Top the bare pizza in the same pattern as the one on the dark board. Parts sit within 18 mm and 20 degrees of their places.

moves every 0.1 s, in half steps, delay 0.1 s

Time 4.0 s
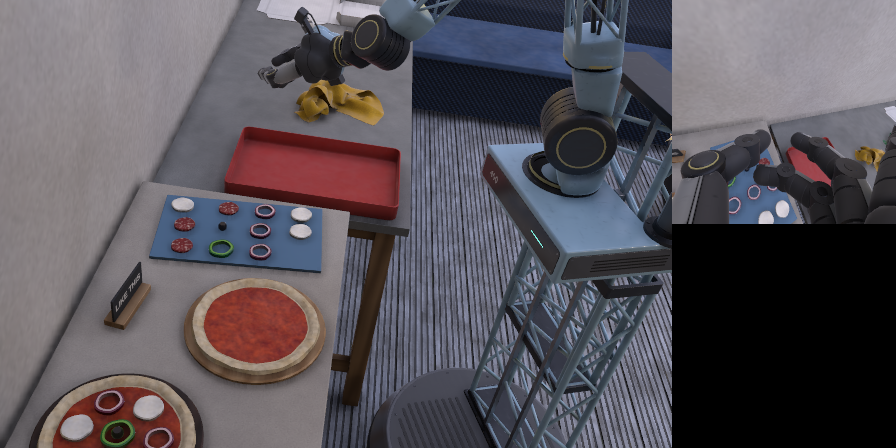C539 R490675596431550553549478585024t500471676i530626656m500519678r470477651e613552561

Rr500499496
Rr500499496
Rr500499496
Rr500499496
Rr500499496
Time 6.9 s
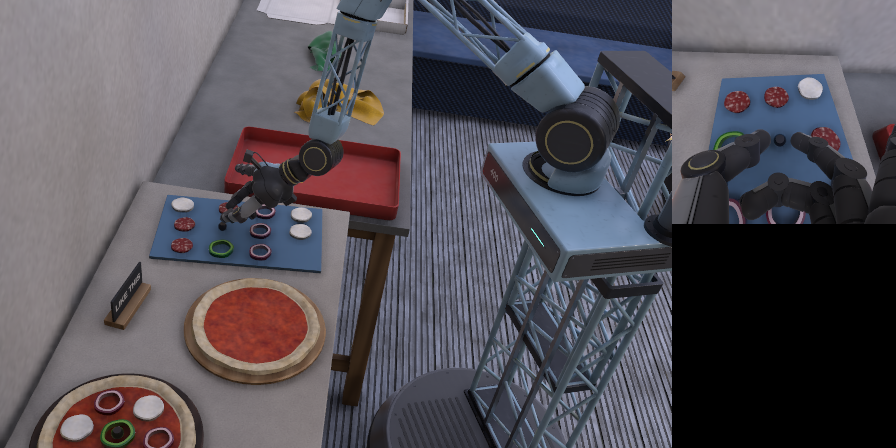C539 R470772597429570510514500599024t500471676i530626656m500519678r470475619e545612611

hold
hold
hold
R496508500i500501499
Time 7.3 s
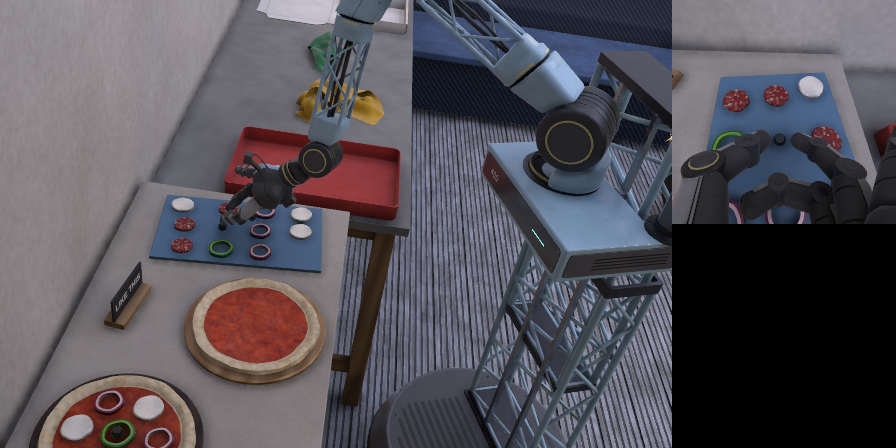C539 R470773597429570510514500599024t500471676i530626656m500519678r470475619e545614612

R488516502
R486528503
R487534501498498499500
R491534501
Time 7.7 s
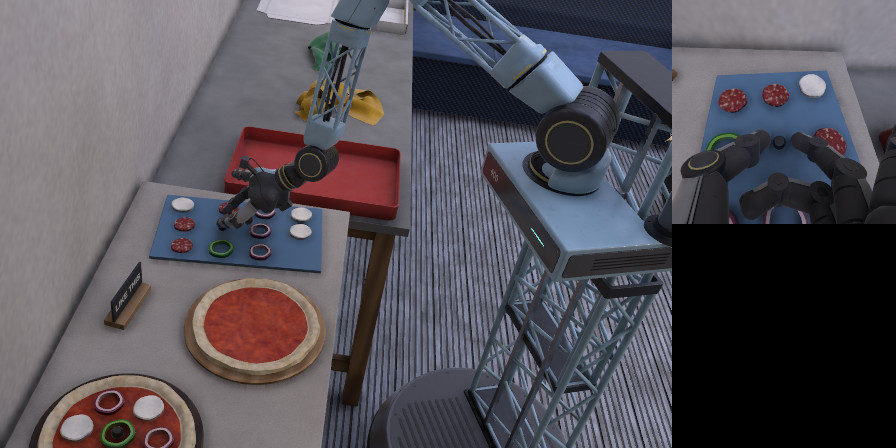C539 R468777598429570510513500599024t500471676i530626656m500519678r470475619e543617612

R497526501
R500518500
R500512500
hold
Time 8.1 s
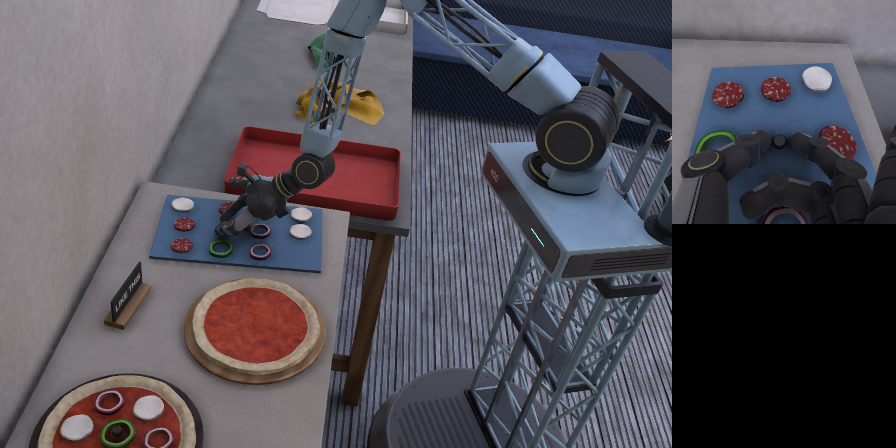C539 R467782598429570509513500599024t500471676i530626656m500519678r470475619e541623614

hold
R501502498
R501500498
hold
hold
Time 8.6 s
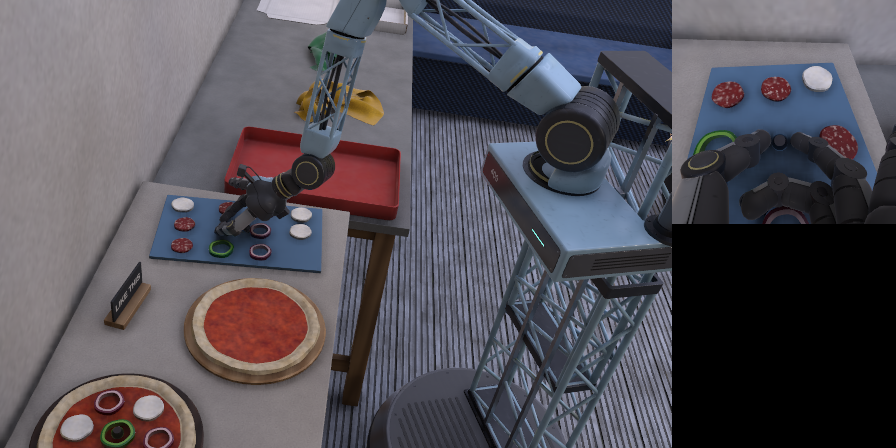C539 R467782598429570509513501599024t500471676i530626656m500519678r470475619e541623614

R502500501m500496499
hold
Rm500496499
Rm500496499
Rm500496499
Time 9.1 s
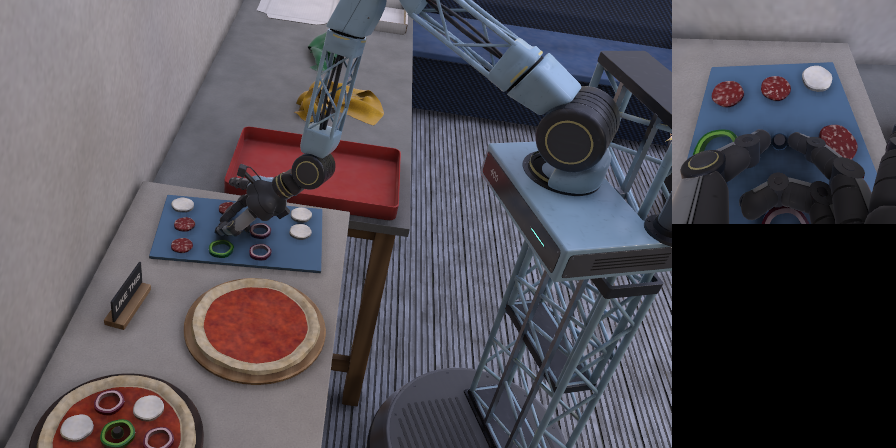C539 R467782598429570509513500599020t500471676i530626656m500515677r470475619e541623614

Rm500496499
Rm500496499
hold
Rm500497499
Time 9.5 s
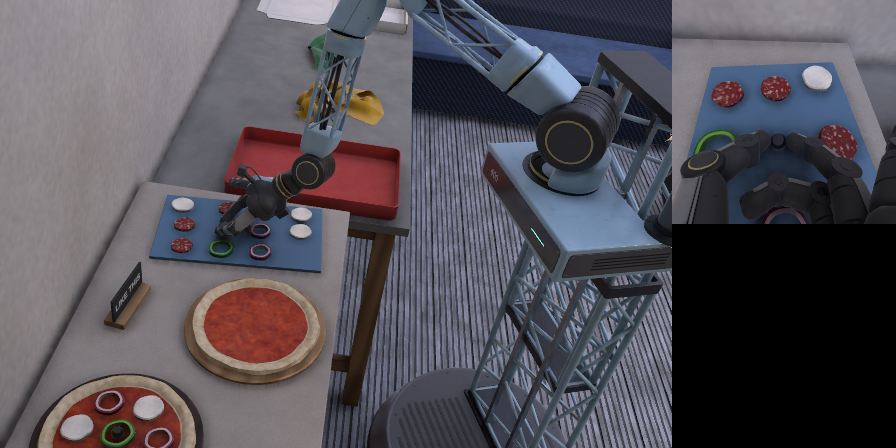C539 R467782598429570509513500599018t500471676i530626656m500512677r470475619e541623614

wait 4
R500498500
hold
R500496500
R500494500
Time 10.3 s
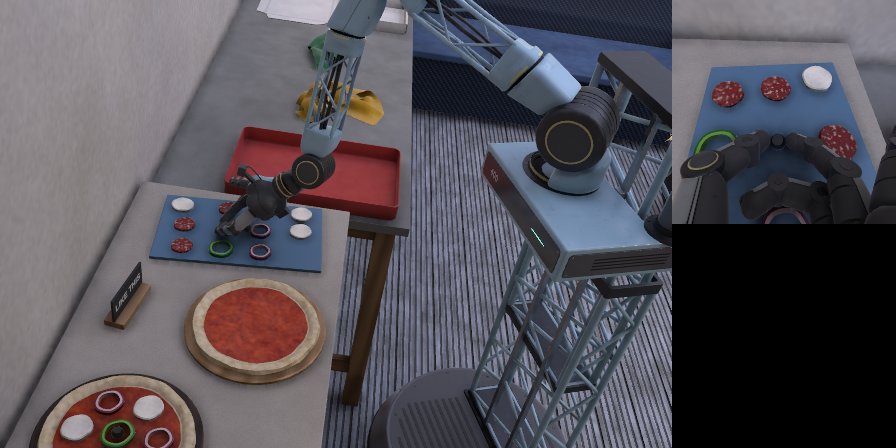C539 R467782598429570509513500599018t500470676i530626656m500512677r470475619e541623614

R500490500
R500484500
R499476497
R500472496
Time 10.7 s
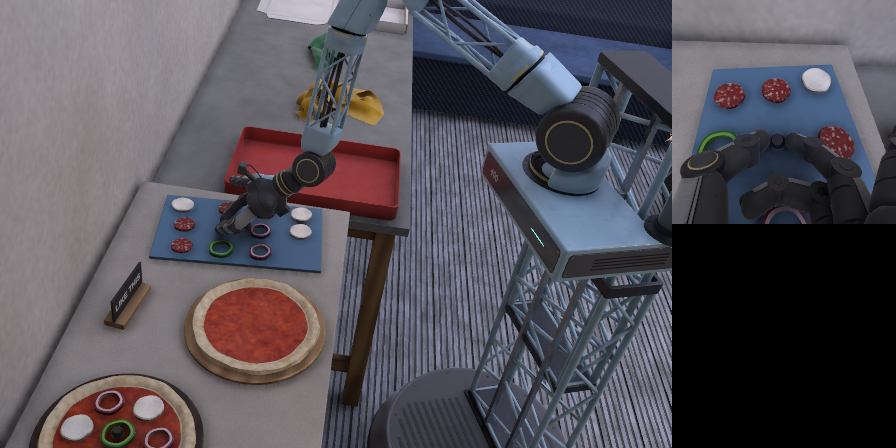C539 R467780598429570509513500599018t500470676i530626656m500512677r470475619e542621614

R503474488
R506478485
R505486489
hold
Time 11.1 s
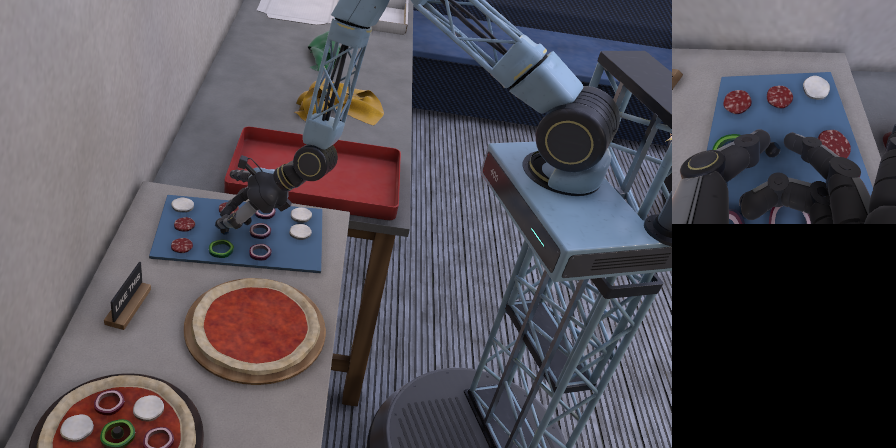C539 R467775596429570509513500599016t500471676i530626656m500510676r470475619e543616611

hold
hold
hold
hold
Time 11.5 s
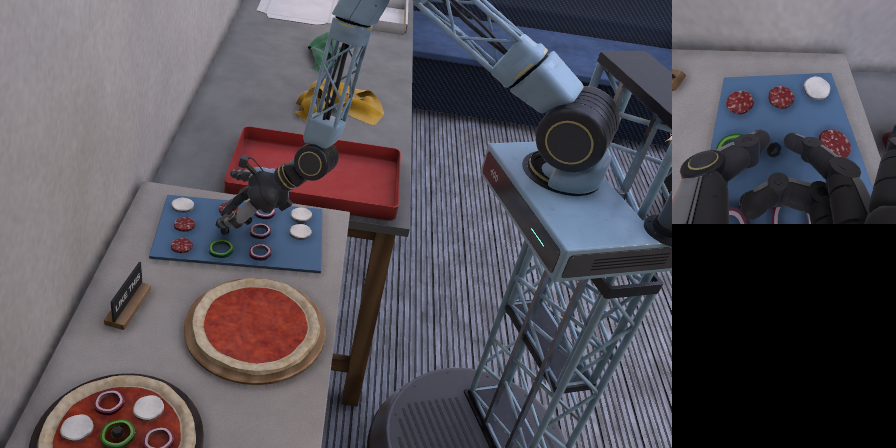C539 R468774595429570509513500599016t500471676i530626656m500510676r470475619e543615611

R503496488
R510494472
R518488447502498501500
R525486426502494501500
